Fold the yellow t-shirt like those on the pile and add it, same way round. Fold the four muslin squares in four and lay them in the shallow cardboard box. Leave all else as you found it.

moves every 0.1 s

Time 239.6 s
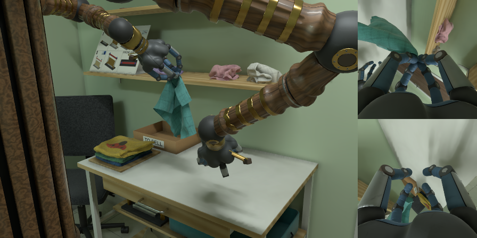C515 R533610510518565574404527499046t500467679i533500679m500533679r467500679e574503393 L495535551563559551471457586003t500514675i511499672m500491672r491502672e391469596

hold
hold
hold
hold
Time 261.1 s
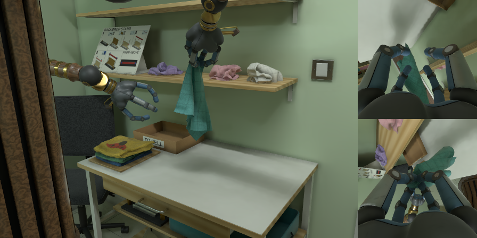C515 R517525548485573567443548434003t500487674i510498672m499510672r490500673e577432419 L465574569577556530460506591059t500539679i539500679m500461679r461500679e313508569

R499499500 L496505496511509502500
R499499500499500500500 L497506496511508501500
R498499500 L497507495511508501500
R497499500 L497507495512508500500
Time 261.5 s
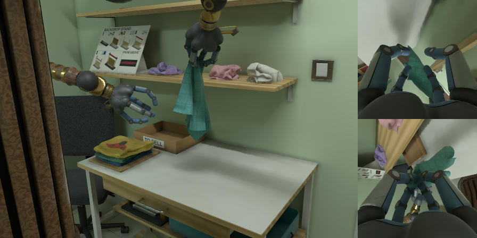C515 R517525548485574566443548434003t500487674i510498672m499510672r490500673e577431420 L464577568580553530472488595059t500539679i539500679m500460679r461500679e312506569

L498507495512508500500
R498500499 L499508494512507500500
L500509494512507500500
R499499500 L500510494512508500500
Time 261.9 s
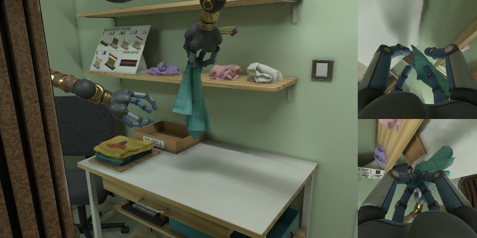C515 R516525548485574566443548434003t500487674i510498672m499510672r490500673e577431421 L464581566583547529484470594059t500539679i539500679m500460679r461500679e311510567

R499499500 L501510494511508500500
R498499500 L501510494511507500500
R498499499499500500500 L501510494512508500500
R499499499 L502511494512508500500
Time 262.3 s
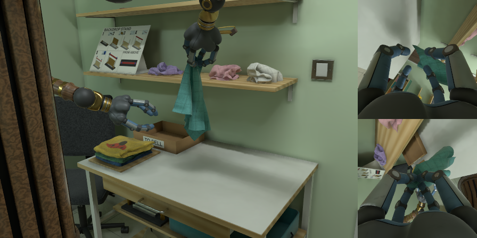C515 R516525549485574565443547433003t500487674i510498672m499510672r490500673e577430422 L465586564586542527495453588059t500539679i539500679m500460679r461500679e311513564

R499500500 L503511493512508500500
R498500500 L503511494512507500500
L503510495510506500500
L503509495509506500500
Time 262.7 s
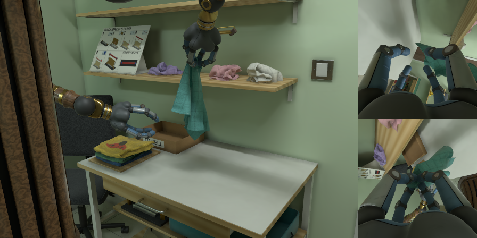C515 R515525549485574565443547433003t500487674i510498672m499510672r490500673e576430423 L467591561589538525504439579059t500539679i539500679m500460679r461500679e312518562

R499499499 L502507496507505500500
L502505497505503500500
hold
hold
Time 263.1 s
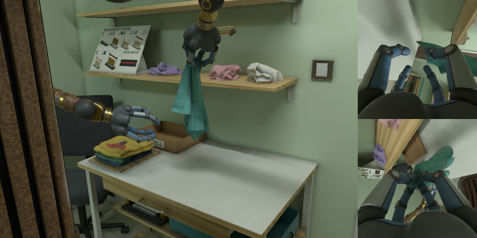C515 R515525549485574565443547433003t500487674i510498672m499510672r490500673e576430423 L468593561590537523507434575059t500539679i539500679m500460679r461500679e312521561

hold
hold
hold
R499499498 L500499498
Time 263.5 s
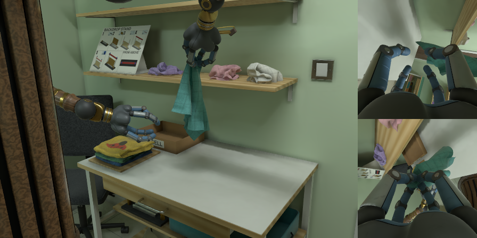C515 R515525549485574565443547433003t500487674i510498672m499510672r490500673e576430423 L468592561590537524507434575059t500539679i539500679m500460679r461500679e312520561

hold
R500499498 L500499499
hold
hold
hold
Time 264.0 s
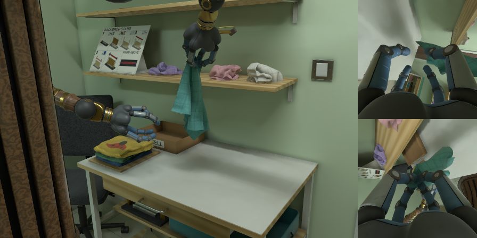C515 R515525549485574565443547433003t500487674i510498672m499510672r490500673e576430422 L468592560590537523507434575059t500539679i539500679m500460679r461500679e313520561

hold
hold
hold
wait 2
L501495498499503500500
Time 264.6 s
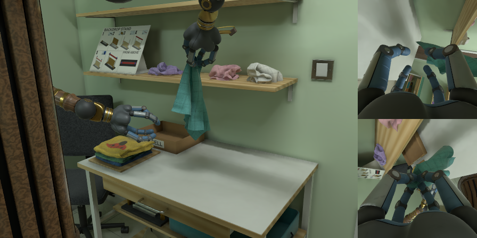C515 R515525549485574565443547433003t500487674i510498672m499510672r490500673e576430422 L468592560590537523507434575059t500539679i539500679m500460679r461500679e313520561

L502490496498505499500
L504485495496507499500
L505482495494509498500
L506480494493511498500
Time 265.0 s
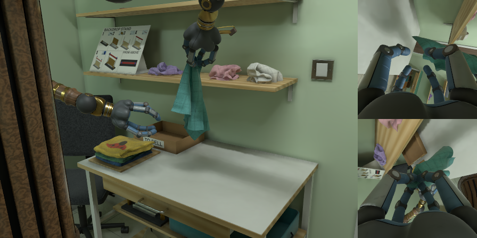C515 R515525549485574565443547433003t500487674i510498672m499510672r490500673e576430422 L470586559592536512514439578059t500539679i539500679m500460679r461500679e312515564

L506480494494511498500
L506479494494510497500
L506480494493510497500
L506480494493511498500
